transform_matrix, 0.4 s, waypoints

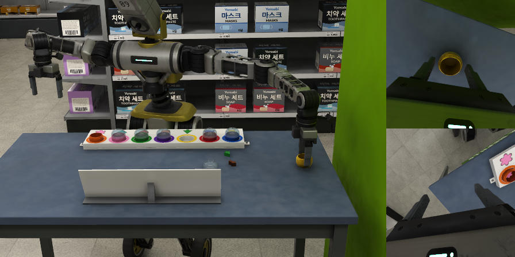R 331 -330 173, 0 0 -100, 4 100 0, 110. L 360 689 35, -1 0 -100, 94 33 0, 73. Base. Camera 1926 822 779, -88 -30 -38, -31 95 -2
right matrix: -0.999 0.044 0.005 0.331 0.044 0.999 -0.003 -0.330 -0.005 -0.002 -1.000 0.173; gripper: 0.110
left matrix: -0.332 0.943 -0.006 0.360 0.943 0.332 0.003 0.689 0.005 -0.005 -1.000 0.035; gripper: 0.073
base: 0.000 0.000 0.000

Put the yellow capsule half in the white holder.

right matrix: -0.999 0.042 0.005 0.330 0.042 0.999 -0.002 -0.330 -0.006 -0.002 -1.000 0.173
left matrix: -0.343 0.939 -0.007 0.360 0.939 0.343 -0.002 0.689 0.001 -0.008 -1.000 0.035; gripper: 0.049
